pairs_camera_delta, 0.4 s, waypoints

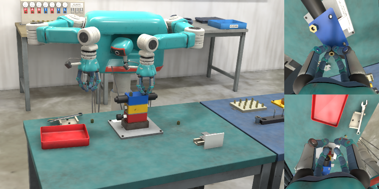R -220 -28 1521, -6 94 34, 22 -32 92, 23, tips 0 -18 123, 18 0 123, 0 18 123, -18 0 123. L 14 -13 1608, -4 94 34, -61 -29 74, 9, tips 0 11 123, 11 0 123, 0 -11 123, -11 0 123. Base. Camera 707, 5 -94 -34

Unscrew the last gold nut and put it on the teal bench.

R: position x=+0 y=+0 z=+0 grip=-1 thumb thumb_x=+0 thumb_y=+0 thumb_z=+0 index index_x=+1 index_y=+0 index_z=+0 middle middle_x=+0 middle_y=+1 middle_z=+0 ring ring_x=+0 ring_y=+0 ring_z=+0 | L: position x=+0 y=-3 z=-2 rotation rx=+2.0 ry=-52.9 rz=-18.6 grip=-9 thumb thumb_x=+0 thumb_y=-14 thumb_z=-8 index index_x=-20 index_y=+1 index_z=-12 middle middle_x=+0 middle_y=+18 middle_z=-11 ring ring_x=+19 ring_y=+1 ring_z=-12 | base forward=+0 left=+0 turn_left=+0.0
